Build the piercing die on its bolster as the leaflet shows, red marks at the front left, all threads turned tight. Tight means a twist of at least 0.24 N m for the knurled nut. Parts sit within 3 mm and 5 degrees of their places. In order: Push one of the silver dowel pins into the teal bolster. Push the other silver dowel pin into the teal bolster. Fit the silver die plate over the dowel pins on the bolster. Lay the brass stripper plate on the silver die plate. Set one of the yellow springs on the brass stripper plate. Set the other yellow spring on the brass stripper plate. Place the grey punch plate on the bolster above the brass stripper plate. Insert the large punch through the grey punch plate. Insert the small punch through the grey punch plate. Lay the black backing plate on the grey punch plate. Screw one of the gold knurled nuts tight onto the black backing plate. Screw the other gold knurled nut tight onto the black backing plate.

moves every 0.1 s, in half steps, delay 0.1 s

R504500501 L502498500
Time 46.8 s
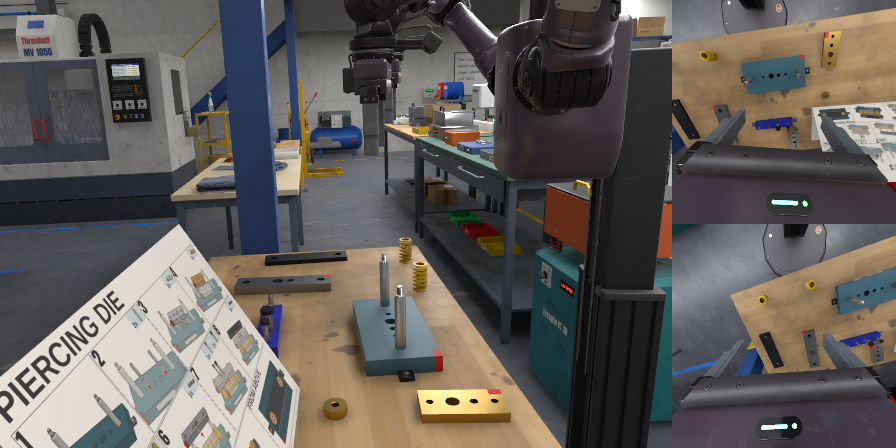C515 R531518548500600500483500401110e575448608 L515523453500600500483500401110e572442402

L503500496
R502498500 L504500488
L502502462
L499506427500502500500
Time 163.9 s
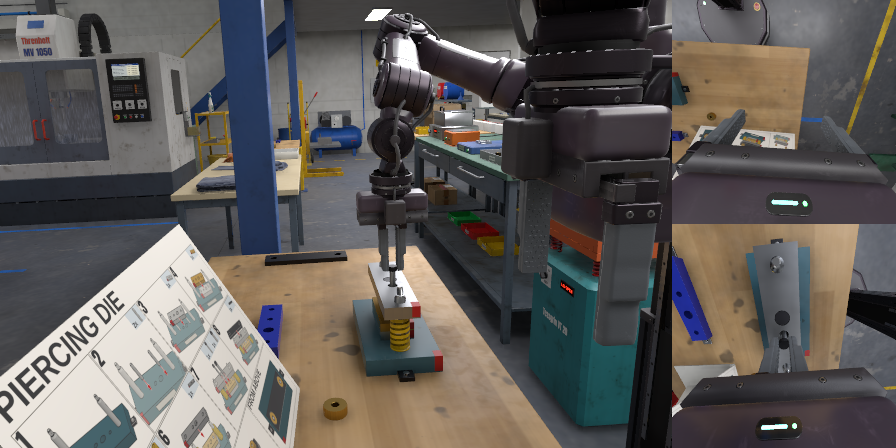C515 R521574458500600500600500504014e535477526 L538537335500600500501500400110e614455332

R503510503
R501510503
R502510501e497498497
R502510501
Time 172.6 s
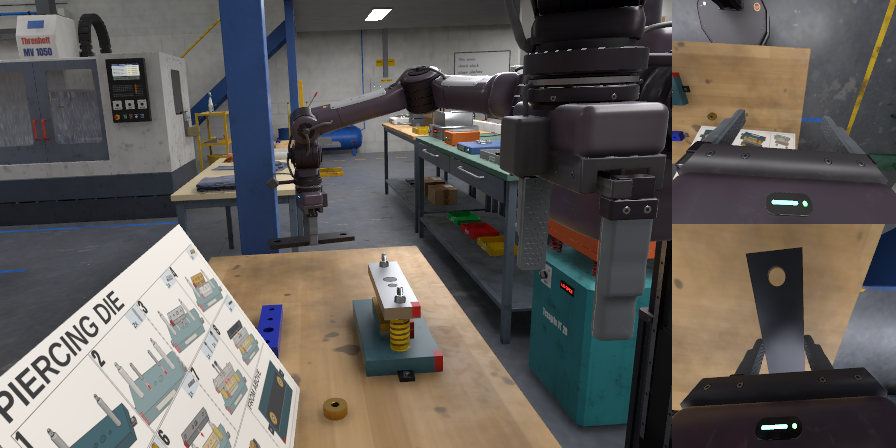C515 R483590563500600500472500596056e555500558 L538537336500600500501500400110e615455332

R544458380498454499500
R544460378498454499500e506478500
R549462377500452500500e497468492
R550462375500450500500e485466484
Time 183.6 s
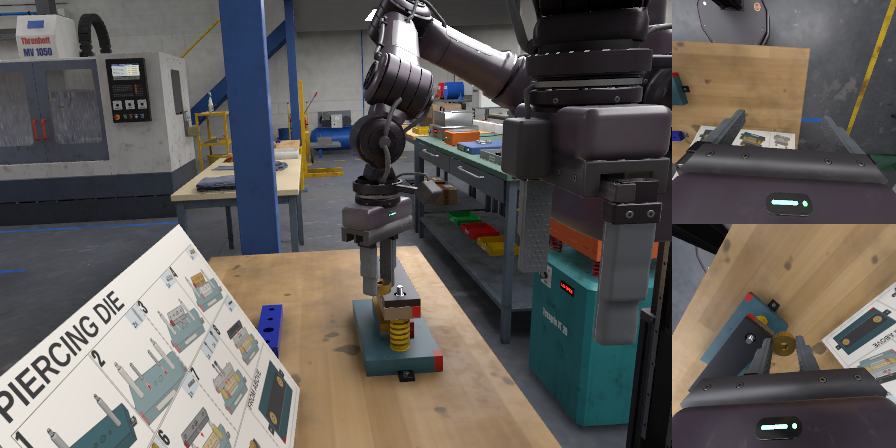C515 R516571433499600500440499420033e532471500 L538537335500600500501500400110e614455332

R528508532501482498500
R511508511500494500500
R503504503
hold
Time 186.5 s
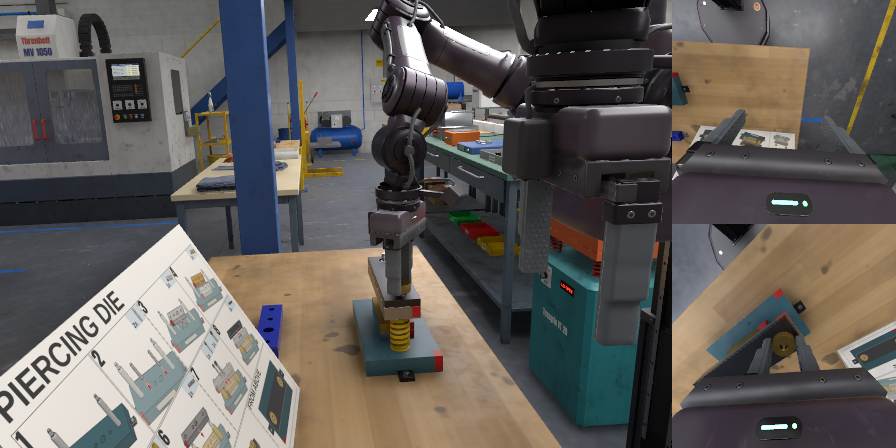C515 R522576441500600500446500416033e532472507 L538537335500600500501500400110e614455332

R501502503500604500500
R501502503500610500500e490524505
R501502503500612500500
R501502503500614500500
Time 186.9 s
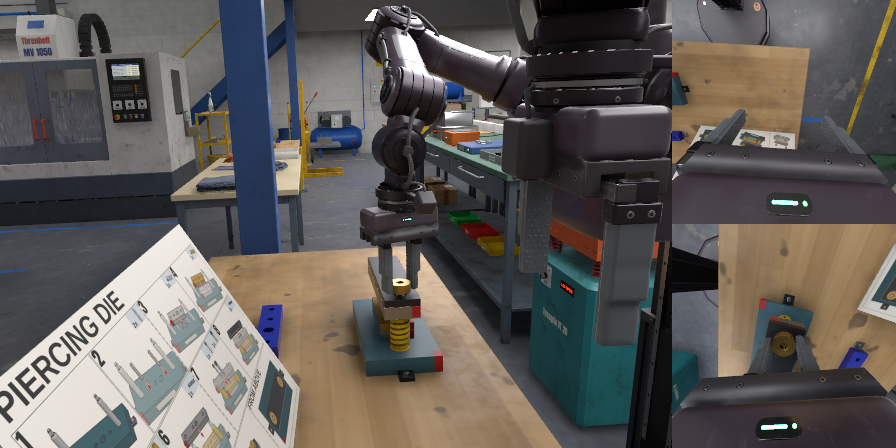C515 R522576441500600500404500473033e530477508 L538537335500600500501500400110e614455332

R501502503500612500500
R501502503500612500500e498506499
R501502503500614500500e501496496
R501502503500614500500
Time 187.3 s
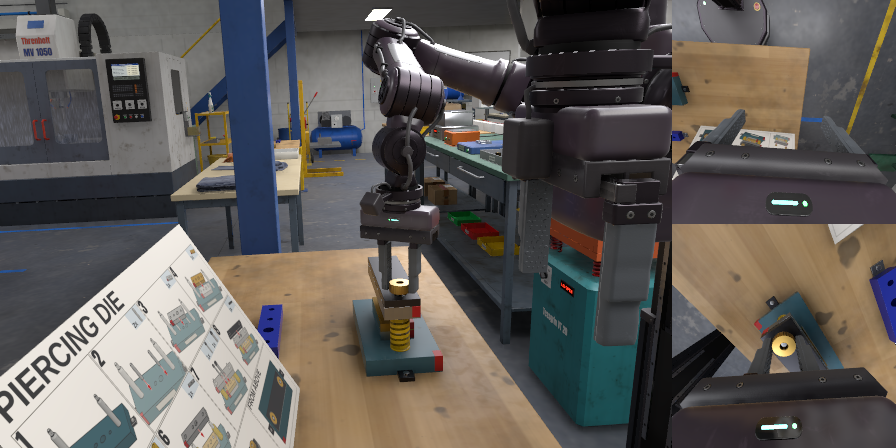C515 R522576441500600500417500555033e529481510 L538537335500600500501500400110e614455332

R501502503500612500500e499500497
R501502503500612500500
R501502503500614500500e499500497
R501502503500614500500e501496496
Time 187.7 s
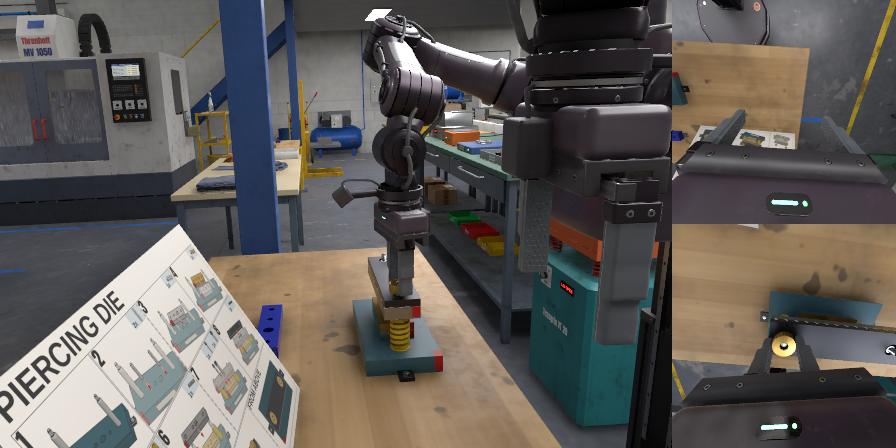C515 R523576441500600500487500599033e529481510 L538537335500600500501500400110e614455332

R501502503500612500500
R500502504500612500500e500502496
R500502504500612500500e500498496
R500502504500614500500e499500497
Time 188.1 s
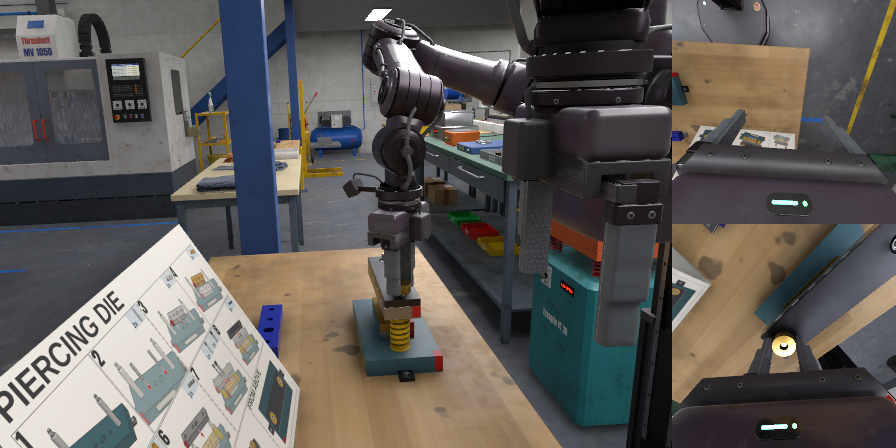C515 R523576441500600500558500581033e529481510 L538537335500600500501500400110e614455332

R500502504500614500500e500500494
R500502504500612500500
R500502504500612500500e500500496
R500502504500614500500e500496494
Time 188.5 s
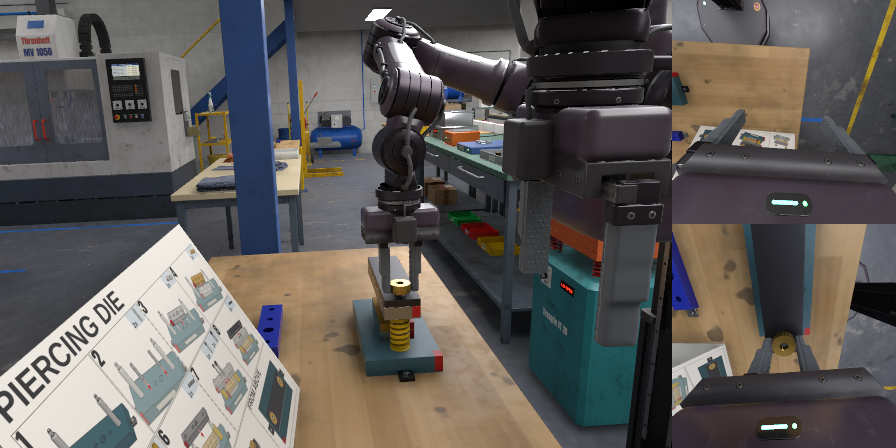C515 R522576440500600499600500499033e528482510 L538537335500600500501500400110e614455332

R500502504500610500510
R500502504500594500500
R501502503500572500500e496514500
R503502503500540500500
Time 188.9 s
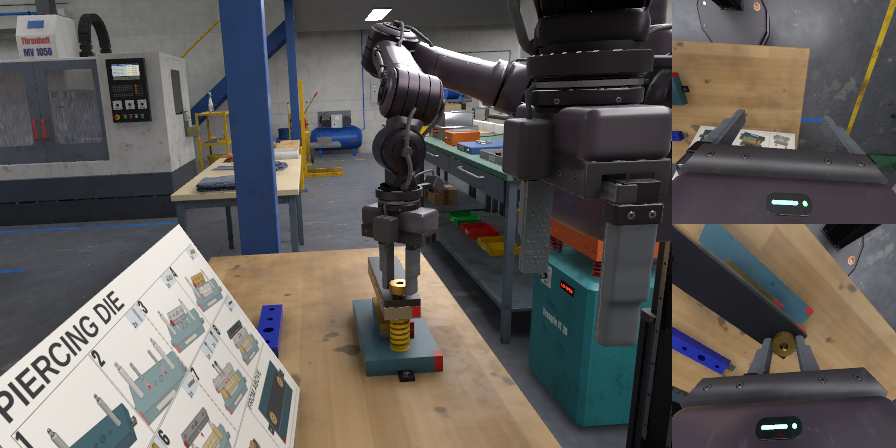C515 R522576441500600500569500427035e528483511 L538537335500600500501500400110e614455332

R503498503500508500500
R504498501500472500500
R502498501500442500500
R501498503500414500500e505480493
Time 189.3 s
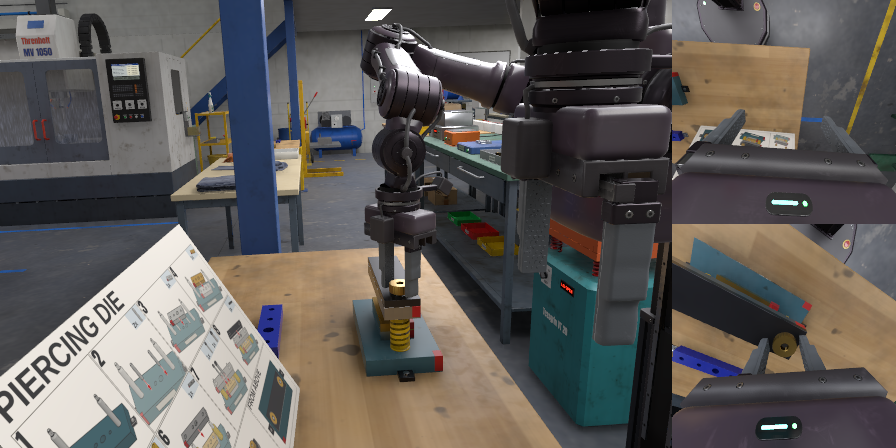C515 R522577441500600500559500419043e528484511 L538537335500600500501500400110e614455332

R501498503500392500500
R503500503500384500500
R504500501500384500500e509474488
R504500501500384500500
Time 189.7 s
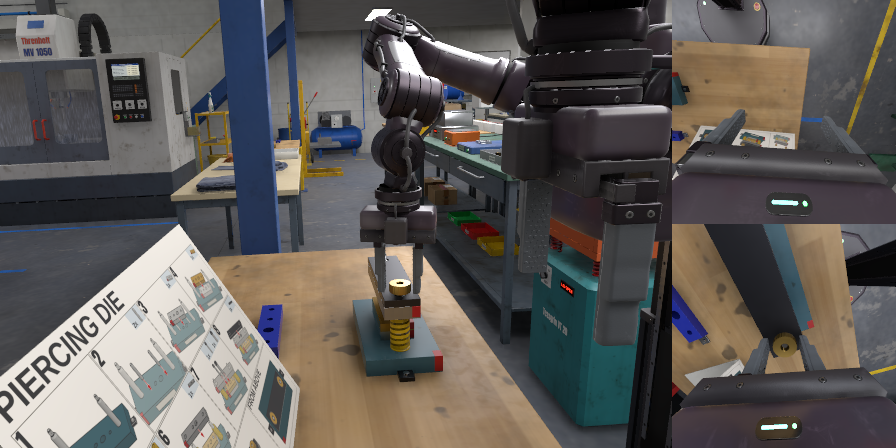C515 R522577441500600500597500476043e529479509 L538537335500600500501500400110e614455332

R501498503500384500500
R501498503500384500500e513472488
R503498503500386500500
R501498503500384500500
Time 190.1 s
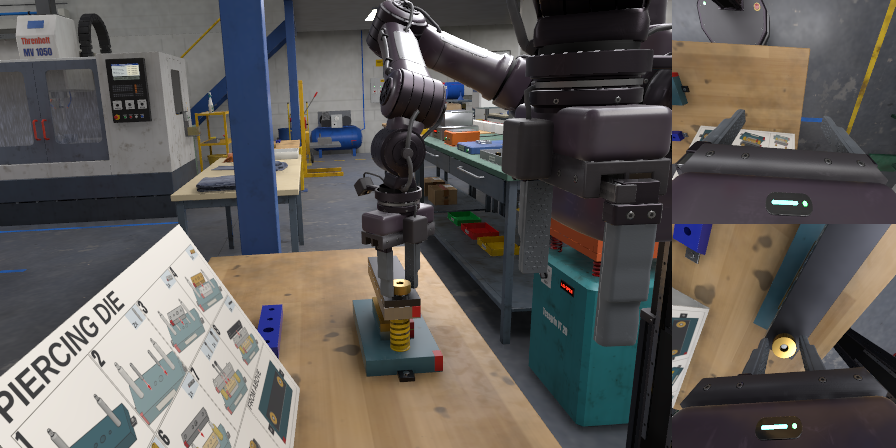C515 R522577441500600500572499570043e532473507 L538537335500600500501500400110e614455332

R501500503500384500500e513472483
R502500501498384499500
R504498501498384499500
R503498503500384500500e518472481
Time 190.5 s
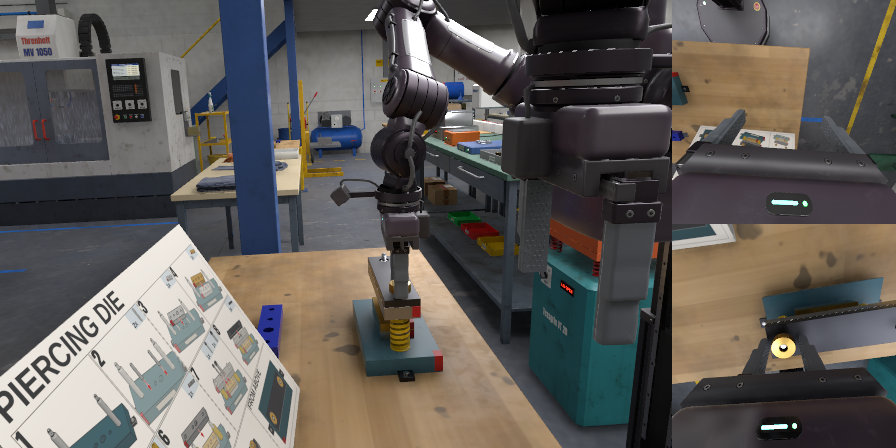C515 R522577441500600500491500600043e535467503 L538537335500600500501500400110e614455332

R501498503499384502500
R501498503500384500500
R501498503500386500500e518474475
R501500503498386499500
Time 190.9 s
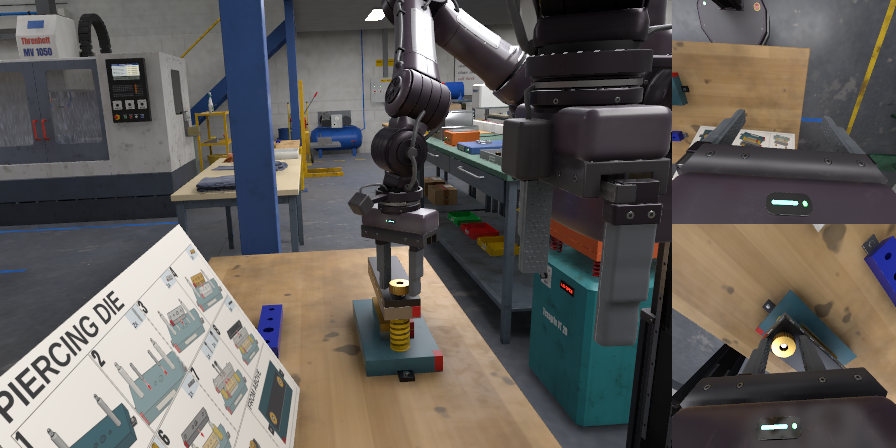C515 R522577441500600501417500555043e539461500 L538537335500600500501500400110e614455332

R504500501498384499500
R504500501500384500500e523478472
R501498503500384500500e513488482
R501498503500384500500e499500497
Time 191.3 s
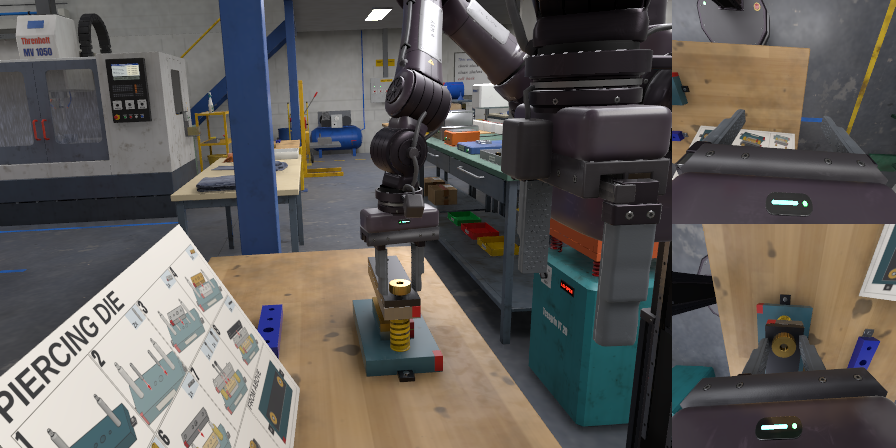C515 R522577441500600500405500470043e544455494 L538537335500600500501500400110e614455332

R501498503500388500460e498502499
R501500503500404500460
R504500501500428500460
R504498501500460500500
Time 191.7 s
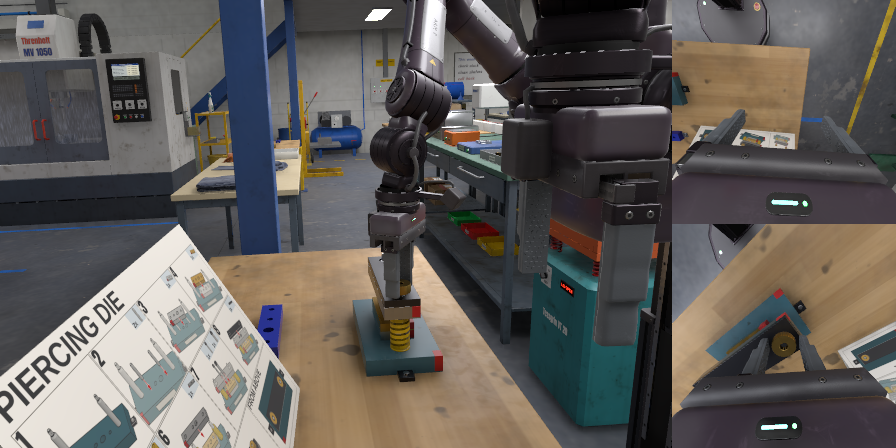C515 R522577441500600500458500409043e545455493 L538537335500600500501500400110e614455332

R503498503500486500466
hold
hold
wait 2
R504498501500530500500
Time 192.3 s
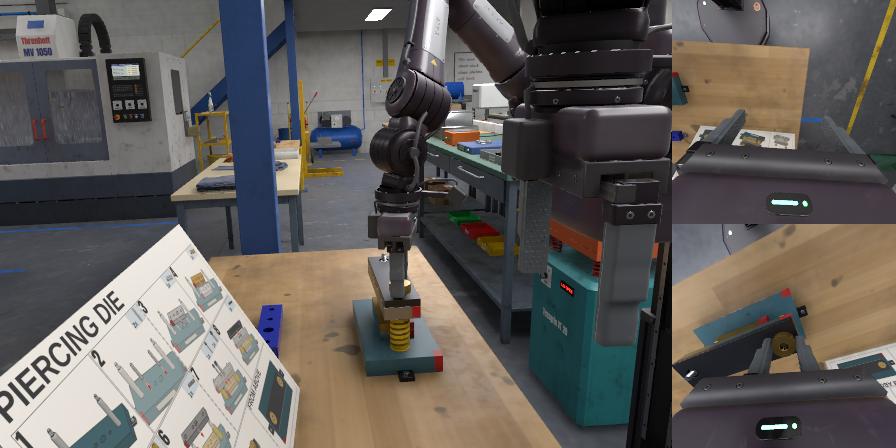C515 R522577441500600500475500403033e546454492 L538537335500600500501500400110e614455332

R504498501500564500500
R504498501500588500500
R504498501500608500500
R504498501500616500500e478524519
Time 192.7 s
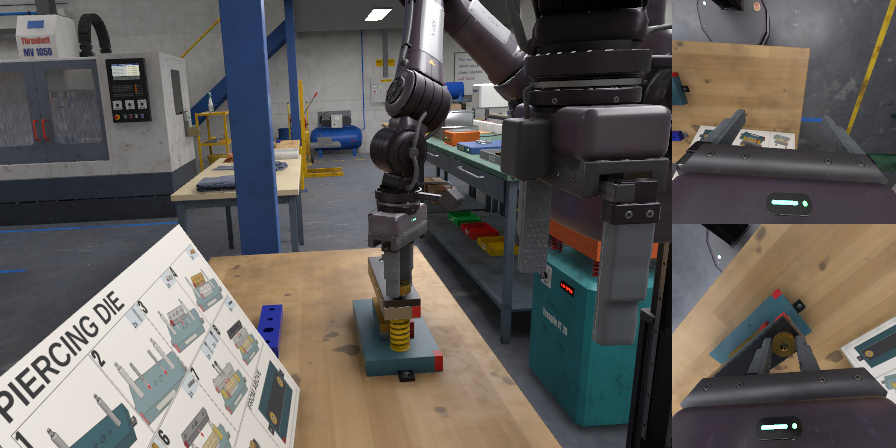C515 R522577441500600500437500422033e543456495 L538537335500600500501500400110e614455332

R504498501500616500500
R502498501500616500500
R502498501500614500500
R502498501499616502500e482524514
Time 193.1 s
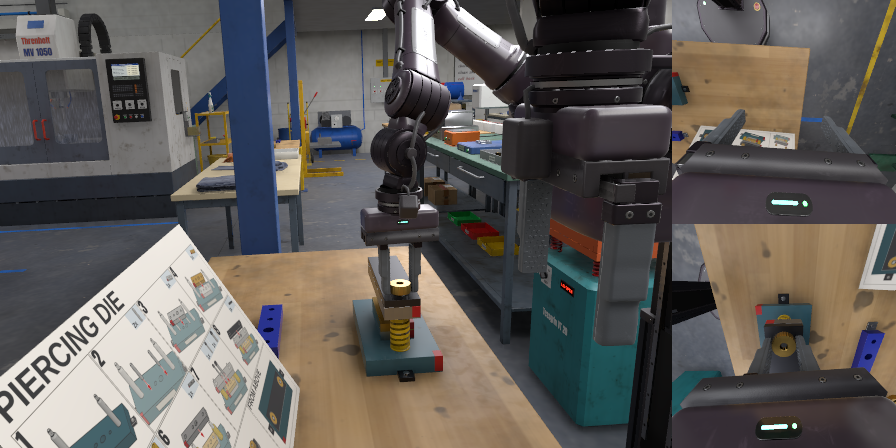C515 R522577441500600501400500500033e538462500 L538537335500600500501500400110e614455332

R500498500499616502500
R500498500500616500500
R499498502499616502500e487526512
R499498502499616502500
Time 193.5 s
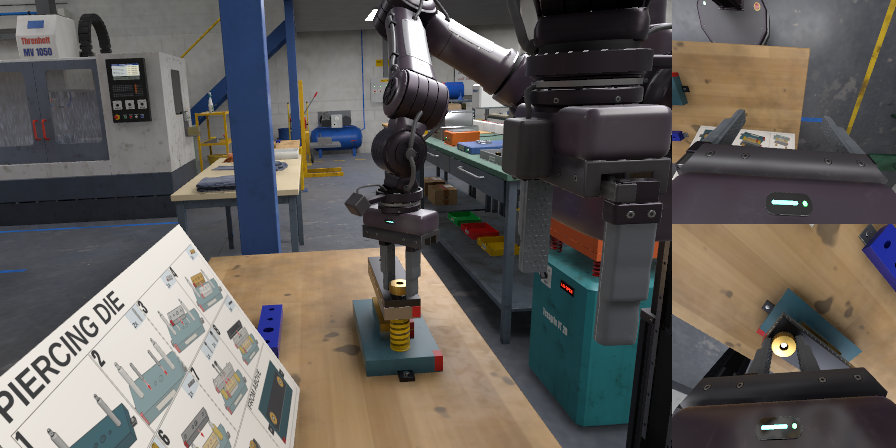C515 R523577441501600500437500578033e534468504 L538537335500600500501500400110e614455332

R499498502500616500500
R499498502500616500500e488526508
R499498504502616501500
R499498504502616501500
